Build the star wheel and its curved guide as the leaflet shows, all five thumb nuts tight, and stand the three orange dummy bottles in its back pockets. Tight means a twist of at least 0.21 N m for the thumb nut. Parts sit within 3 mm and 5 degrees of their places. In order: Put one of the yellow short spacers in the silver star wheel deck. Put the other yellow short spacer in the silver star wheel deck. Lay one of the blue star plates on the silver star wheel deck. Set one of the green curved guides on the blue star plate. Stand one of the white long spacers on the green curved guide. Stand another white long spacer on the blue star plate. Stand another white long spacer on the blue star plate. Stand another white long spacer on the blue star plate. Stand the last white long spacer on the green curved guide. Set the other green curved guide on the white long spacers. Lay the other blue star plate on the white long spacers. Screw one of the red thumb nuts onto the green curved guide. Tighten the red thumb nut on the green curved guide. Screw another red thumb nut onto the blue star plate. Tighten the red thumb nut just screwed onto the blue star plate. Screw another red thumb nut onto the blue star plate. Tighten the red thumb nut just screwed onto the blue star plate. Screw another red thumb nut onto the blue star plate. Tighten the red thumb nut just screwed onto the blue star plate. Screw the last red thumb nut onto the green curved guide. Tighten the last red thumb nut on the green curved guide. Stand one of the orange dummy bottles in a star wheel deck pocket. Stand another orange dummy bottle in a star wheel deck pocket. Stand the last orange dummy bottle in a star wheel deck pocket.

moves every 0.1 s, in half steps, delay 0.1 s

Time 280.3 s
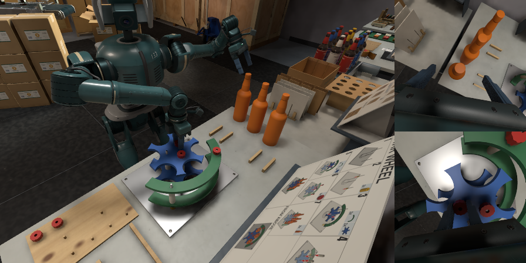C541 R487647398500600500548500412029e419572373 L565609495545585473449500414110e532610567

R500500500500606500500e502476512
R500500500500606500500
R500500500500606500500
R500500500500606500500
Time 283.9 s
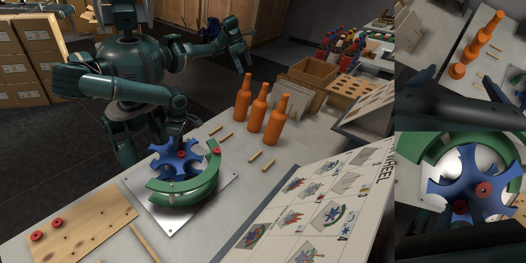C541 R487647398500600500475500403038e420569374 L565609495545585473449500414110e532611567

R502500500500396500500
R500500500500396500500
R500502500500394500500e499516494
R500500500500394500500
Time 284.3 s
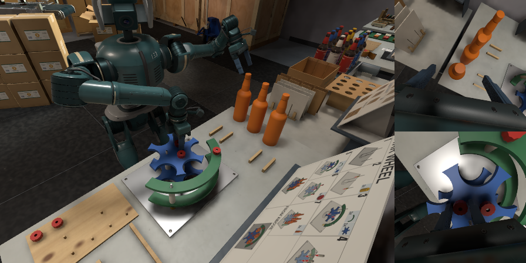C541 R487647398500600500559500419038e419574372 L565609495545585473449500414110e532610567

R500500500500394500500
R500500500500394500500
R500500500500394500500e499512496
R500500500500396500500
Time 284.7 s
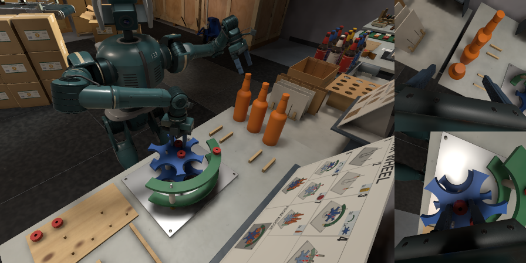C541 R487647398500600500599500485038e419577371 L565609495545585473449500414110e532610567

R500500500500396500500
R500500500500394500500
R500500500500394500500e502510498
R500500500500396500500
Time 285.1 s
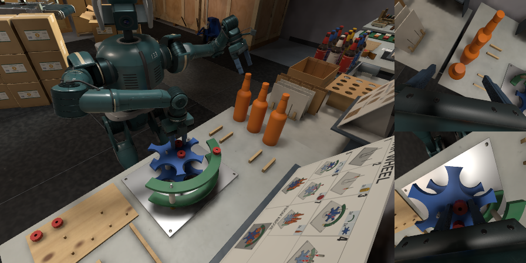C541 R487647398500600500580500560038e418580370 L565609495545585473449500414110e532610567

R500502500500396500500
R500502500500418500500
R500500500500458500500
hold
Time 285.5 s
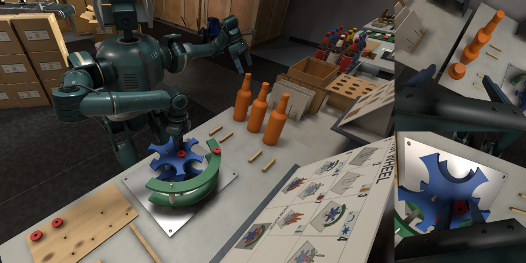C541 R487647398501600500521500598038e418583369 L565609495545585473449500414110e532610567

hold
R500500500500502500462
hold
hold
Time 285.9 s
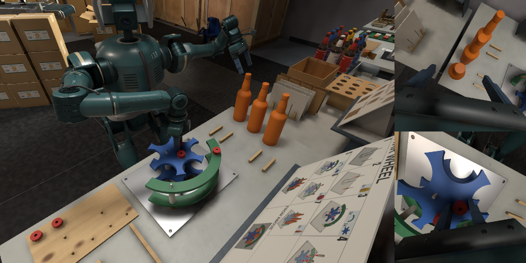C541 R487647398500600500517500599033e418583369 L565609495545585473449500414110e532610567

hold
R500500500500508500500
R500500500500544500500
R500500500500582500500e501484504
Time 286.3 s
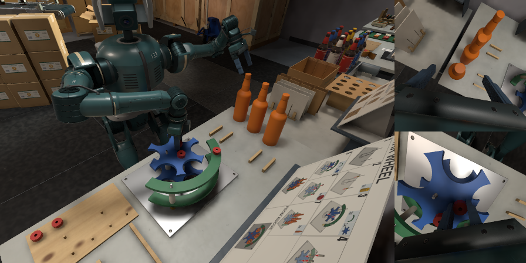C541 R487647398500600500519500598029e418583369 L565609495545585473449500414110e532610567

R500500500500602500500
R500500500500606500500
R500500500500606500500
R500500500500604500500e499484504
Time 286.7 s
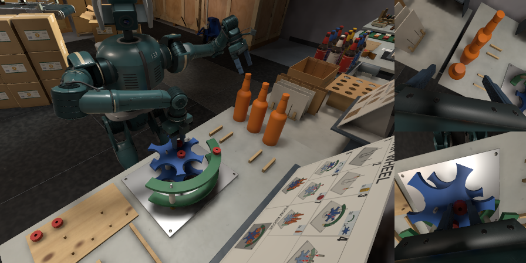C541 R487648398500600500577500564029e418580370 L565609495545585473449500414110e532610567

R500500500500604500500
R500500500500606500500
R500500500500606500500e501482506
R500500500500606500500
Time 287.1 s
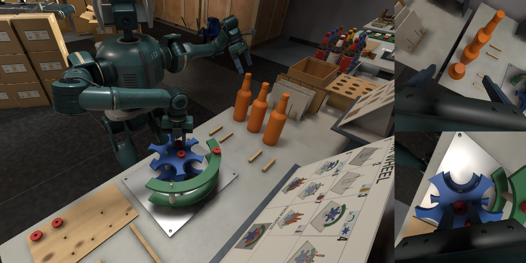C541 R487648398500600500600500491029e419577371 L565609495545585473449500414110e532610567

R500500500500606500500
R500500500500606500500
R500500500500606500500e503480508
R500500500500604500500
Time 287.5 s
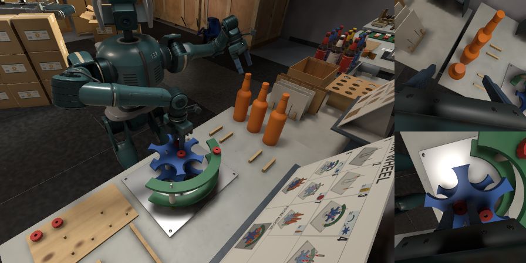C541 R487648398500600500564499423029e419574372 L565609495545585473449500414110e532610567

R500500500500604500500
R500500500500606500500e503478510
R500500500500606500500
R500500500500606500500
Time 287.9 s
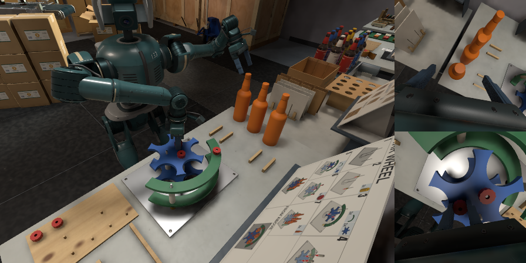C541 R487648398500600500501500400029e420569374 L565609495545585473449500414110e532610567

R500500500500606500500e504476515
R500500500500606500500
R500500500500606500500
R500500500500604500500
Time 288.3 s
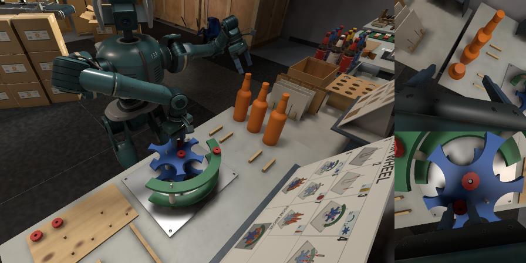C541 R487648398500600500430500429029e421565377 L565609495545585473449500414110e532611567

R500500500500604500500e507472521
R500500500500606500500
R500500500500606500500
R500500500500606500500
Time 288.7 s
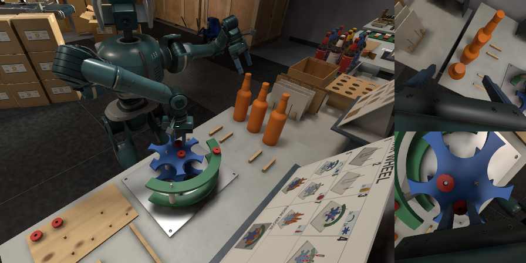C541 R487648398500600500400500499029e422559381 L565609495545585473449500414110e532611567

R500500500500606500500
R500500500500598500500
R500500500500562500500
hold
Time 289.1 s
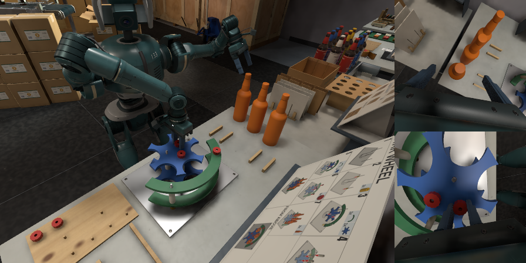C541 R487648398501600500435500576029e424554387 L565609495545585473449500414110e532611567

hold
hold
R500500500500500500510
R500500500500500500509
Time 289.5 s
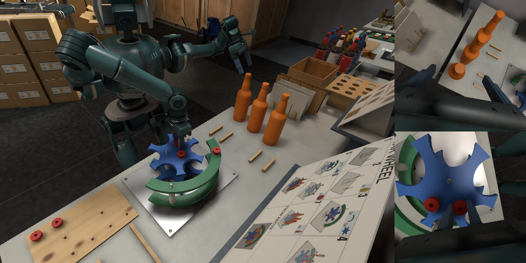C541 R487648398501600500442500582029e424553387 L565609495545585473449500414110e532611567

hold
hold
R500500500500476500500
R500500500500434500500
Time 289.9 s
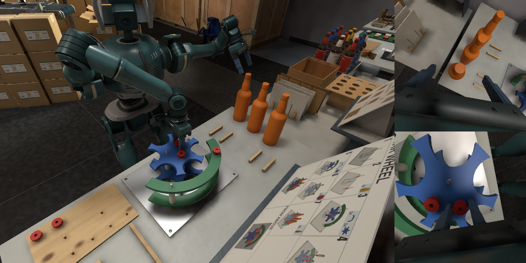C541 R487648398501600500443500582038e424553387 L565609495545585473449500414110e532611567

R500500500500406500500
R500500500500396500500
R500500500500394500500
R500500500500394500500
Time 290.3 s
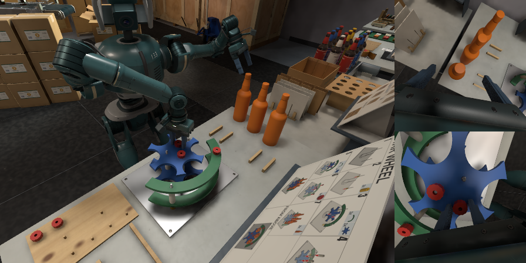C541 R487648398500600500410500543038e422558382 L565609495545585473449500414110e532611567

R500500500500396500500e494520483
R500502500500396500500
R500502500500394500500
R500500498500394500500
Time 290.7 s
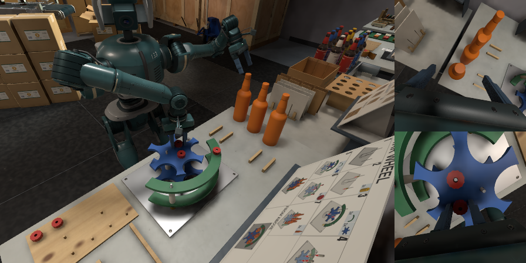C541 R487648398500600500406500467038e421563378 L565609495545585473449500414110e532610567

R500500500500396498500
R500500500500396498500
R500500500500394500500e497520490
R500500500500394500500
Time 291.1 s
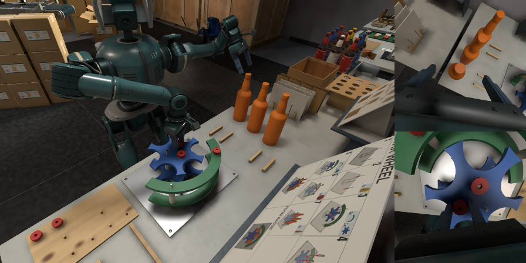C541 R487648398501600500466500406038e420569374 L565609495545585473449500414110e532610567

R500500500500394500500
R500500500500396500500
R500500500500396500500e499514494
R500500500500394500500
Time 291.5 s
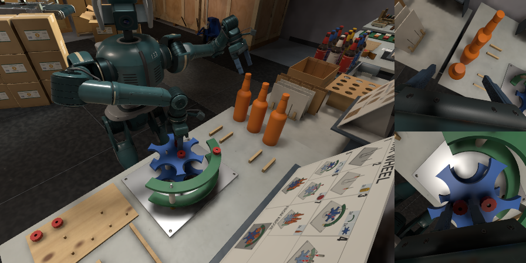C541 R487648398500600500542500409038e419573372 L565609495545585473449500414110e532610567

R500500500500394500500
R500500500500394500500
R500500500500418500500
R500500500500460500500
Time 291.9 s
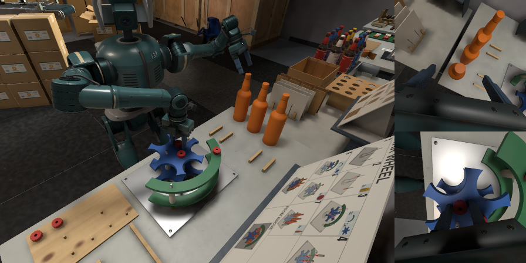C541 R487648398500600500594500466038e419577371 L565609495545585473449500414110e532610567

R500500500
hold
hold
R500500500500500500462
hold
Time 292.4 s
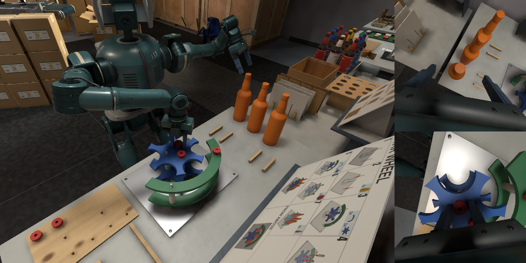C541 R487648398500600500599500483038e419578371 L565609495545585473449500414110e532610567

hold
hold
hold
hold
R500500500500524500500e501490504
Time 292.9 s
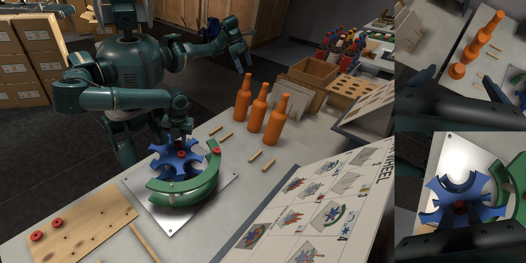C541 R487648398500600500599500483029e419578371 L565609495545585473449500414110e532610567

R500500500500568500500
R500500500500598500500
R500500500500606500500
R500500500500608500500e503478508
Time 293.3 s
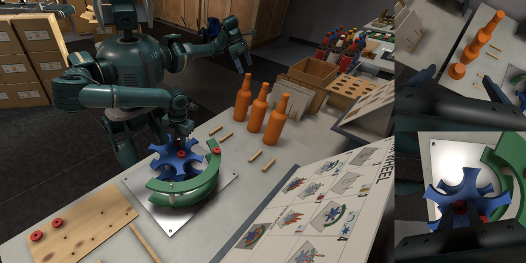C541 R487648398500600500588500452029e419576372 L565609495545585473449500414110e532610567

R500500500500608500500
R500500500500608500500
R500500500500608500500
R500500500500608500500e504476513
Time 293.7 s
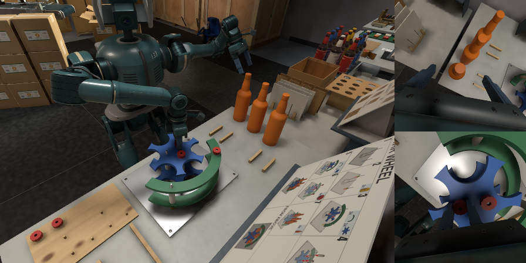C541 R487648398500600500527500404029e419571373 L565609495545585473449500414110e532610567

R500502500500608500500
R500502500500608500500
R500502500500608500500
R500502500500608500500e506474517
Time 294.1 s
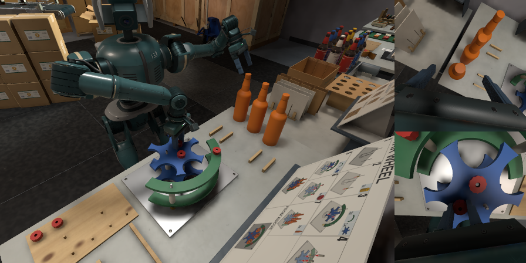C541 R487648398501600500441500419029e420567376 L565609495545585473449500414110e532610567

R500502500500610500500
R500502500500610500500
R500502500500608500500
R500502500500608500500
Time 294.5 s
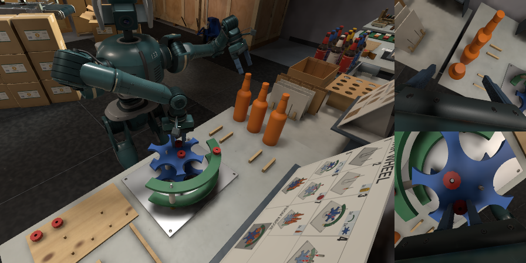C541 R487648398501600500401501487029e421561379 L565609495545585473449500414110e532610567

R500502500500608500500e511470528
R500502500500584500500
R500502500500544500500
hold
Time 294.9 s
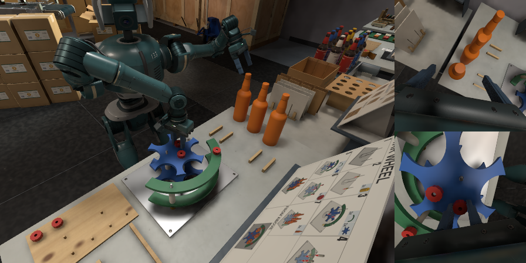C541 R487648398501600499417501555030e423556384 L565609495545585473449500414110e532610567

hold
hold
R498500498500504500518
hold
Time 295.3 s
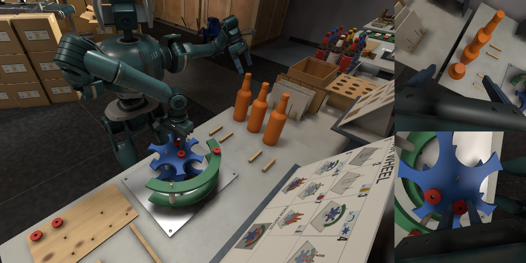C541 R487648398501600500420501560030e423555385 L565609495545585473449500414110e532610567

hold
hold
hold
hold
R500484500500496500500
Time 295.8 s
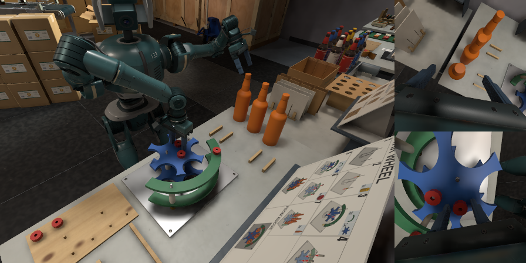C541 R487648398501600500421501561048e423555385 L565609495545585473449500414110e532610567

R500458500500492500500
R483448490500472500500
R456460470500442500500
R435482455500422502500
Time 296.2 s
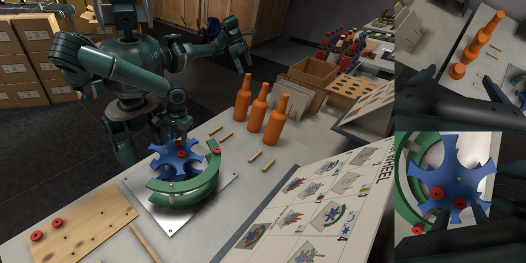C541 R486641397501600500415501553048e419553384 L565609495545585473449500414110e532610567

R428498452500416502500
R428508452502414500500
R428512452502414500500
R426514452500416500500e421530474
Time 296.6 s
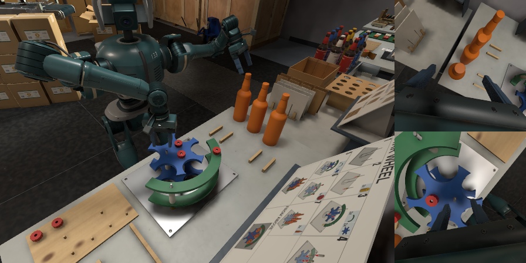C541 R473639389500600500400500504048e402557375 L565609495545585473449500414110e532611567

R428516452498416500500e422528482
R430518452498414500500e420540481
R430520452500414502500e416558481
R428520452500414502500
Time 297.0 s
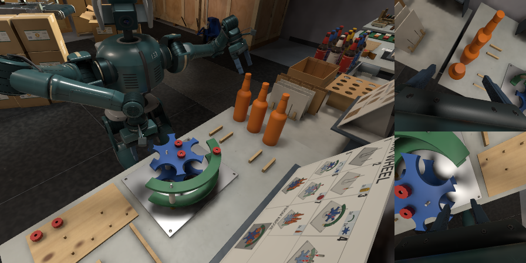C541 R455643377501600500422501437048e384565370 L565609495545585473449500414110e532610567

R428522452500414500500
R430522452500414500500
R430524452500414502500e426552509
R430524452500414500500
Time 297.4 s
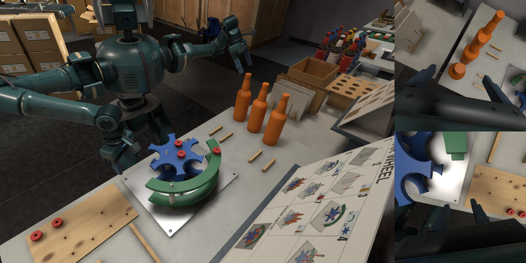C541 R439647367501600500475500403048e366576369 L565609495545585473449500414110e532610567

R430524452500414500500
R430524452500414500500
R432526453500414500500
R432526453498414500500
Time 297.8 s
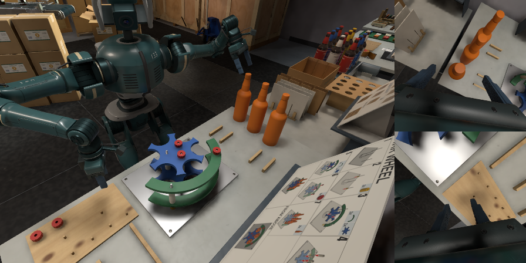C541 R426652358500600500530500405048e352586373 L565609495545585473449500414110e532610567

R429526454498414502500
R429528454500414502500
R432528453500414500500
R432530453500414500500
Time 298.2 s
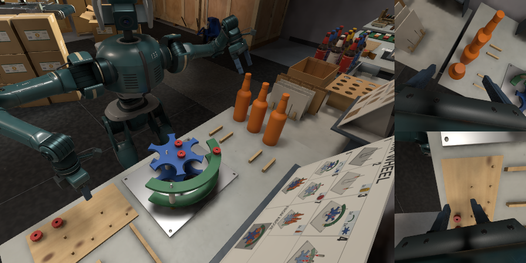C541 R409658346500600500585500448048e342593379 L565609495545585473449500414110e532610567

R431530455500414500500
R435532455500416500500
R439536458498418500500
R454530470498436502500
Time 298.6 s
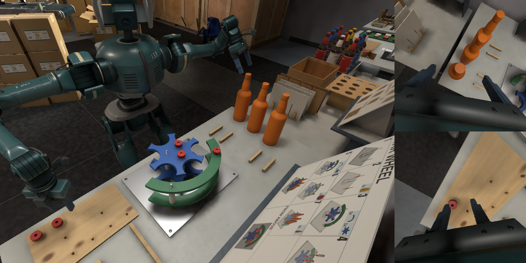C541 R396664338501600501600499501048e337597383 L565609495545585473449500414110e532610567

R477514487500468502500
hold
hold
hold
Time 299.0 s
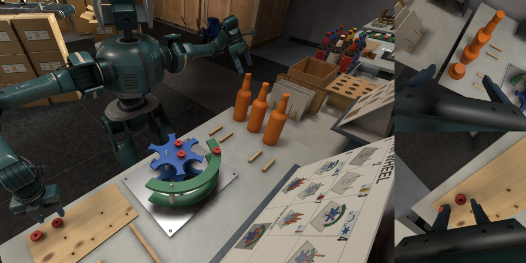C541 R388669333500600500593500537048e336598384 L565609495545585473449500414110e532610567

hold
R502518498
R503536496
R500544498
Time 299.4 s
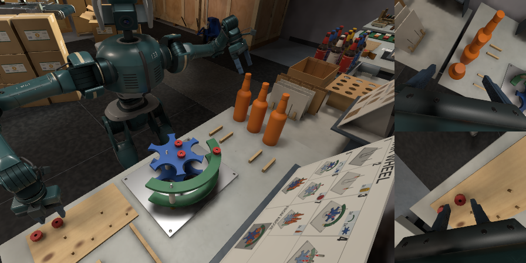C541 R388671332500600500593500537048e336598383 L565609495545585473449500414110e532610567

R498540500
R500532502
R500522500
R500512500
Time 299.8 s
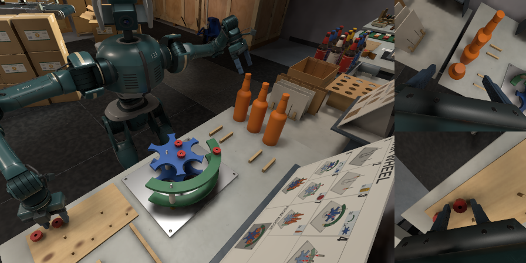C541 R388679332500600500593500537048e338598382 L565609495545585473449500414110e532610567

hold
hold
hold
R500500500500500500460
R500500500500500500460
